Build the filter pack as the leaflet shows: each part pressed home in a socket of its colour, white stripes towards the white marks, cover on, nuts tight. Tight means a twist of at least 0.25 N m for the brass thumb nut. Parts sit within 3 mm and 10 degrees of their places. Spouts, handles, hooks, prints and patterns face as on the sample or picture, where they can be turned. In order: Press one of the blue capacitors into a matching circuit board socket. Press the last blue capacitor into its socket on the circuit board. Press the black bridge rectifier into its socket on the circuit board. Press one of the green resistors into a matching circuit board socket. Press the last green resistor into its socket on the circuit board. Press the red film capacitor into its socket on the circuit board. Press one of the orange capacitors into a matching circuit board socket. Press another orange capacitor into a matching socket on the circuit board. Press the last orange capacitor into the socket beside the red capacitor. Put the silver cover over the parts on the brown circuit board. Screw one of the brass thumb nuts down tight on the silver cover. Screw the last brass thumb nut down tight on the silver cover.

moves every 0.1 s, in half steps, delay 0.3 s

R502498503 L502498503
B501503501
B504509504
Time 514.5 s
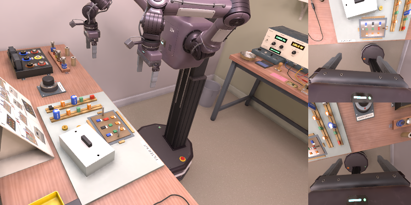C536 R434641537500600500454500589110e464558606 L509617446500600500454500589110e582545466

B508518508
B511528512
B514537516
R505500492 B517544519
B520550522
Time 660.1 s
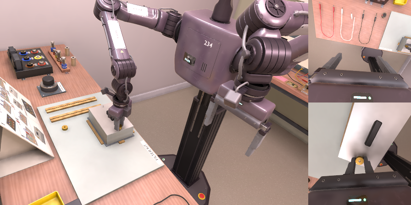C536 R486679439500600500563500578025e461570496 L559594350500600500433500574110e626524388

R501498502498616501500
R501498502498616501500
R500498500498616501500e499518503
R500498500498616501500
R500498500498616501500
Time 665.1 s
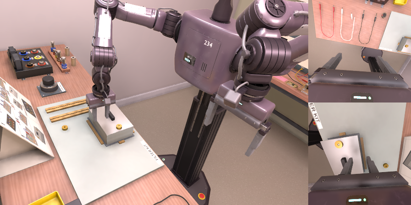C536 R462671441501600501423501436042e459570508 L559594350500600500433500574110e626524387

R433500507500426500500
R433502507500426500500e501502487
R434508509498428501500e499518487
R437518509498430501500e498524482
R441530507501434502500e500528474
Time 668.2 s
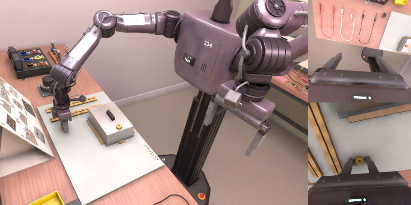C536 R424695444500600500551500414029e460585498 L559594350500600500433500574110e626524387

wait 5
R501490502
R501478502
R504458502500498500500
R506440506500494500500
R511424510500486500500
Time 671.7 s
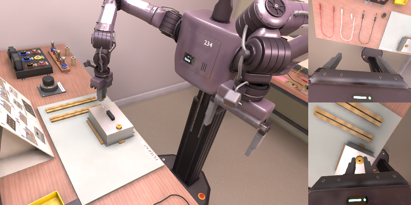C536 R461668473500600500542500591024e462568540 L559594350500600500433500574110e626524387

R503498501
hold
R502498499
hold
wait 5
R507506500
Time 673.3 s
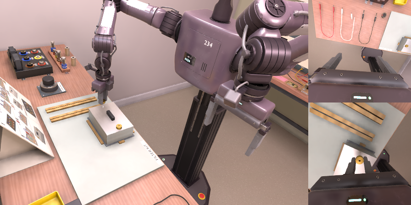C536 R463673472500600500542500591024e461571538 L559594350500600500433500574110e626524387

R503510501
R501508502
R501506502
Re499512498
hold
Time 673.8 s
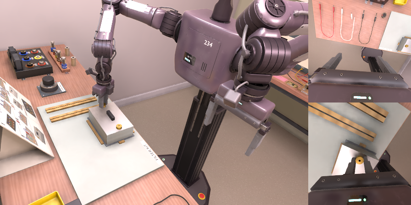C536 R463677472500600500542500591024e461573537 L559594350500600500433500574110e626524387

hold
hold
R501502502500524500500
R501502502500552500500
R501502502500582500500
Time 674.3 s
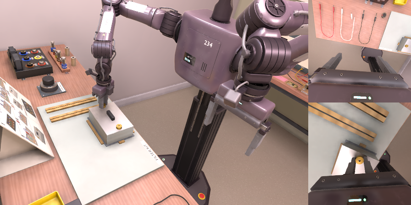C536 R463678472500600500544500590024e461575538 L559594350500600500433500574110e626524387

R501502502500606500500e499506498
R501500502500616500500
R501500502500618500500
R501500502500616500500
R501500502500616500500e500506496
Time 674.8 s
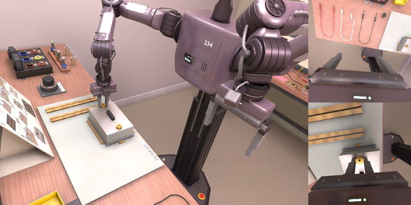C536 R463678472500600500594500533024e461576538 L559594350500600500433500574110e626524387

R501500502500616500500
R501500502500616500500
R501500502500616500500
R504500502500616500500e500504496
R504500502500616500500
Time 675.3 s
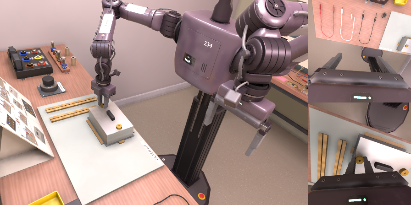C536 R463678472500600500572500430024e461579540 L559594350500600500433500574110e626524388

R504500502500616500500
R504500502500616500500
R504500502500616500500e498506497
R503500501500616500500
R503500501500614500500
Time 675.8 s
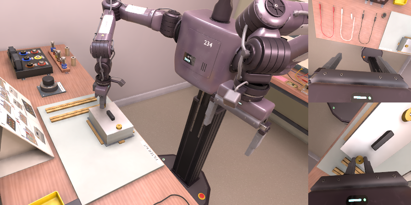C536 R463678472500600500459500409024e461582541 L559594350500600500433500574110e626524387

R503500501500616500500
R503500501500616500500e498502497
R503500501500616500500
R503500501500616500500
R503500501500616500500
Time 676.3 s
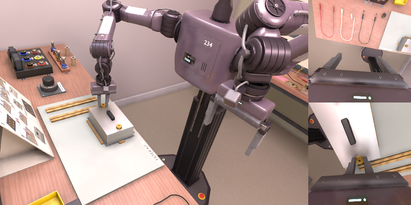C536 R463678472500600500401500484024e462583541 L559594351500600500433500574110e626524387

R503500501500612500500
R503500501500592500500e499504498
R503500501500566500500
R503500501500536500500
hold
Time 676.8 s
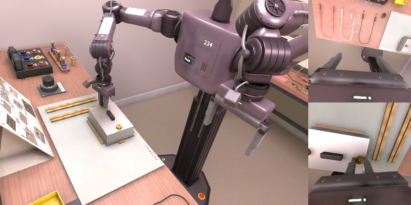C536 R463678472500600500440500580024e462585541 L559594350500600500433500574110e626524387

hold
R503500501500500500510
R503500501500500500509
hold
hold
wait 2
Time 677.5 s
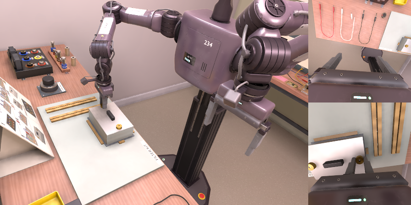C536 R463678472500600500448500585027e462585541 L559594351500600500433500574110e626524387

R501498502498496501500
R501498502498476501500
R501498502500450500500
R501498502500418500500e496488491
R501500502500396500500
R500498500500386500500
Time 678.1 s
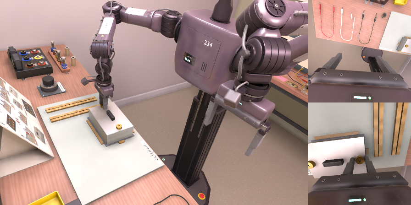C536 R463678472500600500437500578033e462585542 L559594350500600500433500574110e626524387

R503498501500384500500
R501498502500384500500
R501498502500384500500e497492492
R501498502500384500500
R503500501498384501500
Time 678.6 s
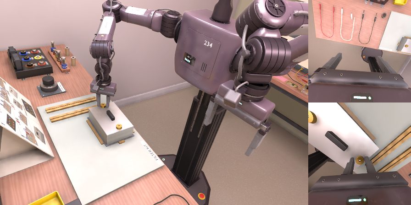C536 R463678472501600500401501488033e462583541 L559594350500600500433500574110e626524387

R503500501498384501500e497492492
R501498502501384502500
R500498500500384500500
R501500502500384500500
R501498502500384500500e498490494
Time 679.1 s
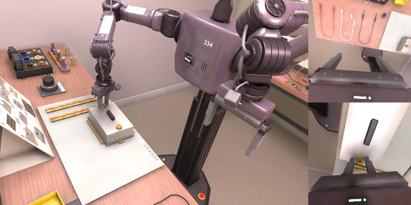C536 R463678472500600500466500406033e461581540 L559594351500600500433500574110e626524387

R501498502500384500500
R501498502500384500500
R503498501500386500500e497488492
R503498501500384500500
R503500501500384500500
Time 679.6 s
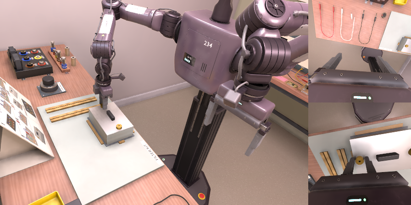C536 R463678472500600500569500427033e461579540 L559594350500600500433500574110e626524387

R501500502500384500500
R501498502500384500500e498488494
R501498502500384500500
R501498502500388500495
R501500502500410500500
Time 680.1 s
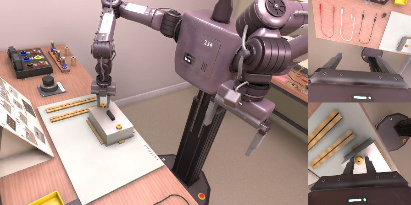C536 R463678472500600500592500539033e461577539 L559594350500600500433500574110e626524387

R501498502500434500467
R501498502500464500500e498492494
hold
hold
hold
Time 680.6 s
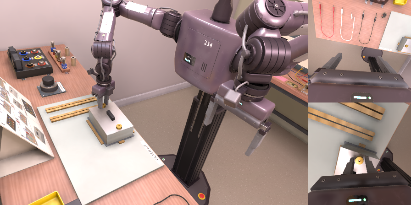C536 R463678472500600500542500591026e461575538 L559594350500600500433500574110e626524387

hold
R503500501500526500500
R503500501500554500500
R503500501500582500500
R503500501500604500500
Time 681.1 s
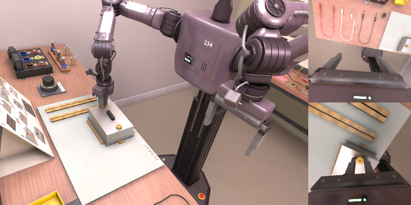C536 R463678472500600500553500585025e461575538 L559594350500600500433500574110e626524387

R504500502500614500500e499506498
R504500502500616500500
R504500502500616500500
R504500502500616500500
R504500502500616500500e499506498
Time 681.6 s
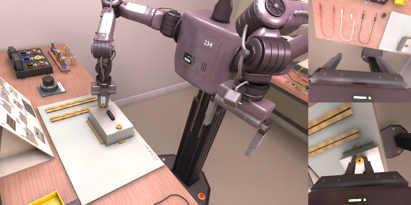C536 R463678472500600500599500511025e461577539 L559594350500600500433500574110e626524387

R504500502500616500500
R504500502500614500500
R504500502498616501500e500506500 Le493502497
R504500502500616500500
R504500502500616500500
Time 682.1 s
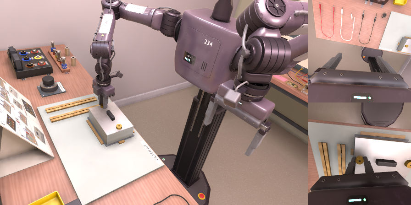C536 R463678472500600500546500411025e461580540 L559594350500600500433500574110e626523387

R504500502500616500500
R504500502500616500500e498506497
R503500501500616500500
R503500501500616500500
R503500501500616500500
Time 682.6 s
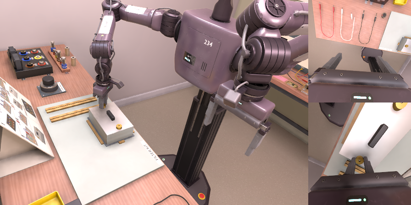C536 R463678472500600500450500413025e461582541 L559594350500600500433500574110e626524387

R503500501500616500500e498502497
R503500501500616500500
R503500501500616500500
R503500501500616500500
R503500501500612500500e498504494
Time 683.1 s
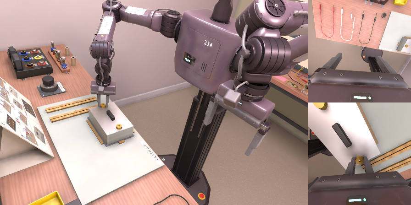C536 R463678472500600500401500517025e462583541 L559594350500600500433500574110e626524387

R503500501500590500500
R503500501500566500500
R503500501500536500500
hold
hold
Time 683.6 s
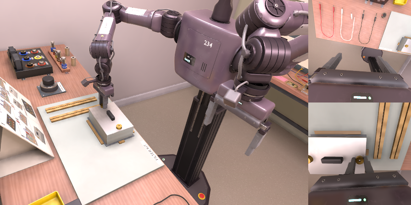C536 R463678472500600500444500583025e462585542 L559594351500600500433500574110e626524387

R503500501500500500510
R503500501500500500508
hold
hold
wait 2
R501498502500494500500
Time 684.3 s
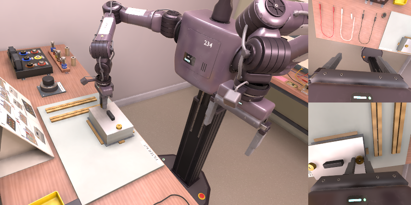C536 R463678472501600500448500586033e462585542 L559594350500600500433500574110e626524387

R501498502500474500500
R501498502500450500500
R501498502500420500500
R501500502498396501500e497488492
R501500502498386501500
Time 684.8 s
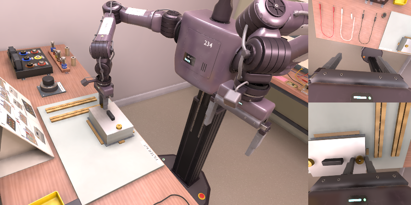C536 R463678472501600500427500568033e462585541 L559594350500600500433500574110e626524387

R503498501500384500500
R503498501501384502500
R500498500500384500500
R501498502500384500500e497490492
R501500502500384500500
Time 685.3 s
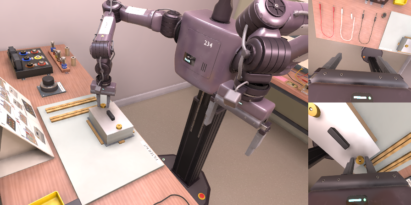C536 R463678472500600500403500478033e462583541 L559594350500600500433500574110e626524387

R503500501500384500500
R503498501500384500500
R501498502498384501500e500490496
R501500502500384500500
R501498502500384500500
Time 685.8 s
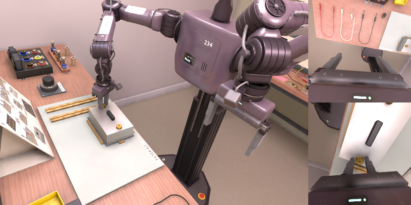C536 R463678472500600500476500403033e461582540 L559594350500600500433500574110e626524387

R503498501500384500500
R503498501500384500500e498490497
R501498502500384500500
R501500502500384500500
R501500502500384500500e498488489
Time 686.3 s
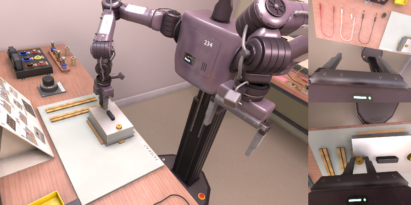C536 R463678472500600500576500435033e461579539 L559594350500600500433500574110e626524387

R501498502500384500500
R503498501500384500500
R501498502500384500500
R501498502500388500495e498488489
R501500502500410500500
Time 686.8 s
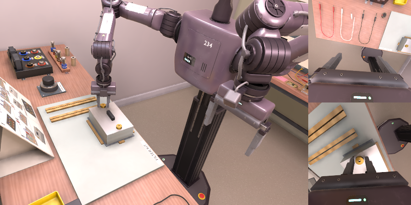C536 R463678472500600500592500539033e461577539 L559594350500600500433500574110e626524387

R501498502500436500467
R501498502500466500500
R503498501500488500500
hold
hold
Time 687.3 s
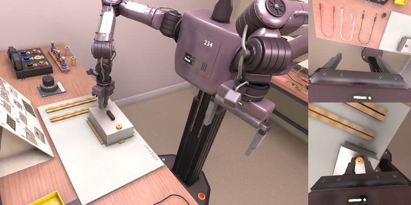C536 R463678472500600500542500591024e461575538 L559594350500600500433500574110e626524387

hold
R503498501500526500500
R503498501500554500500
R503498501500582500500
R503500501500604500500e499508498
R503500501500614500500
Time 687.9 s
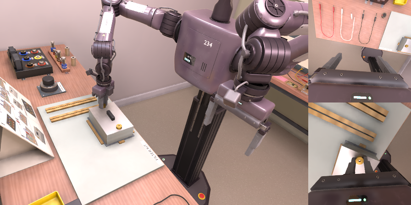C536 R463678472500600500559500581024e461576538 L559594351500600500433500574110e626524387

R503500501500614500500
R504500502500616500500e499504498
R504500502498616501500
R504500502500616500500
R504500502500616500500
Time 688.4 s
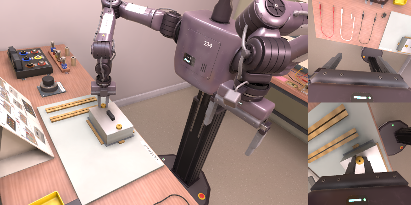C536 R463678472500600500599500489024e461578539 L559594351500600500433500574110e626524387

R504500502500616500500
R504500502500616500500e499504498 Le492500495
R504500502500616500500
R503500501500616500500
R503500501500616500500
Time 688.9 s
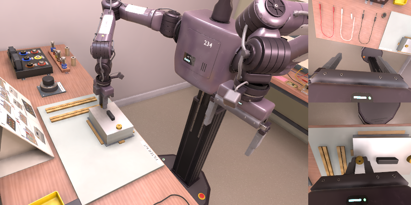C536 R463678472500600500535500406024e461580540 L559594351500600500433500574110e626524387

R503500501500616500500e498506497
R503500501500616500500
R503500501500616500500
R503500501500616500500e499506498
R503500501500616500500
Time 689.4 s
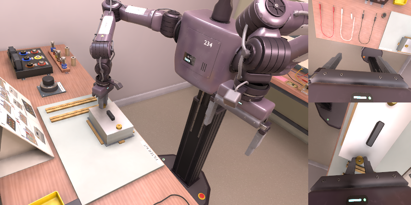C536 R463678472500600500432500427024e461582541 L559594351500600500433500574110e626524387

R503500501500616500500
R503500501501616502500e498504497
R503500501501616502500
R503500501500612500500
R503500501500592500500
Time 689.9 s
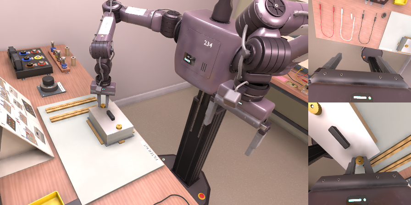C536 R463678472501600500401501517024e462584541 L559594351500600500433500574110e626524387

R503500501500566500500
R503500501500534500500
hold
R503500501500502500500
hold
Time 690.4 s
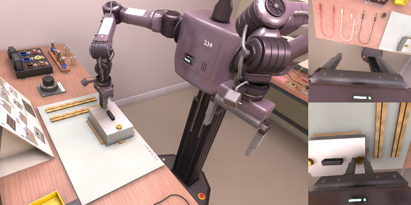C536 R463678472500600500446500584024e462586542 L559594351500600500433500574110e626524387

hold
R503500501500500500510
R503500501500500500509
hold
hold
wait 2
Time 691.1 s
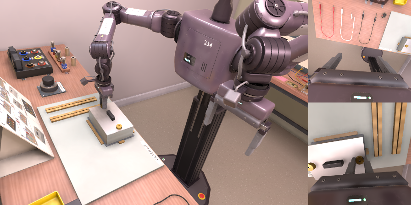C536 R463678472500600500448500585026e462586542 L559594351500600500433500574110e626524387

R501498502501496502500
R501498502501474502500e496492491
R501498502500448500500
R501498502500420500500
R501498502500398500500
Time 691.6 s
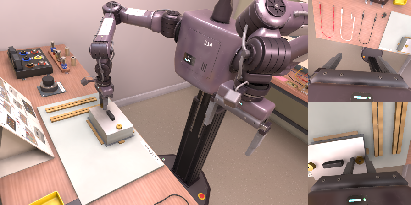C536 R463679472500600500445500583033e462585541 L559594350500600500433500574110e626524387

R503498501500386500500e497494492
R503500501500384500500
R501498502500384500500
R501498502500384500500e497490492
R501498502500384500500
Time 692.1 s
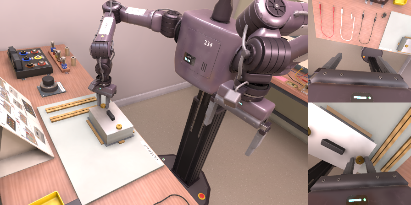C536 R463679472500600500400500499033e462584541 L559594350500600500433500574110e626524387

R501498502500384500500
R503500501500384500500
R503500501500384500500e496492493
R501498502500384500500
R500496500500384500500
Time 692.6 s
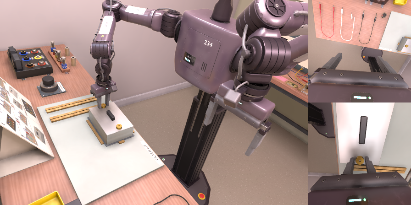C536 R463678472500600500446500416033e461582540 L559594350500600500433500574110e626524387

R501498502500384500500e497492492
R501500502500384500500
R501500502500384500500
R503498501500384500500e498488497
R503498501500384500500
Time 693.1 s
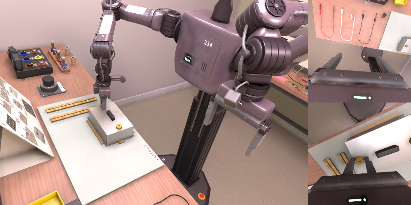C536 R463678472500600501551500414033e461580539 L559594350500600500433500574110e626524387

R501498502500384500500
R501498502500384500500e498486494
R501498502499384498500
R501498502500386500500
R501498502500390500495
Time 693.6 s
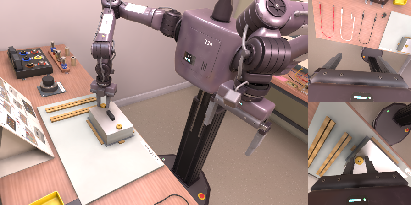C536 R463678472500600500600500507033e461577539 L559594350500600500433500574110e626524387

R503498501500408500500
R503500501500434500467
R501500502500464500500
hold
hold
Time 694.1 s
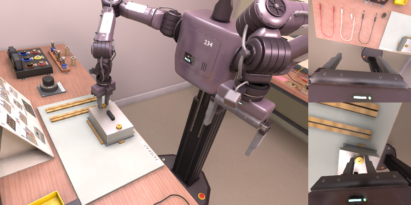C536 R463678472500600500546500589029e461576538 L559594350500600500433500574110e626524387

hold
hold
R501498502500526500500e498494494
R501498502500554500500
R501498502500582500500
R501498502500604500500
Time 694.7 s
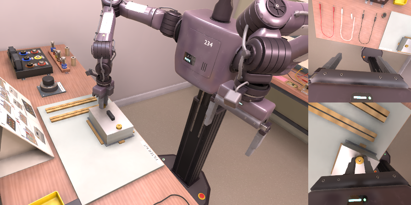C536 R463678472500600500548500588025e461575538 L559594350500600500433500574110e626524387

R502498503500614500500
R502498503500616500500e500506496
R502498503500616500500
R502498503500616500500
R502498503500616500500
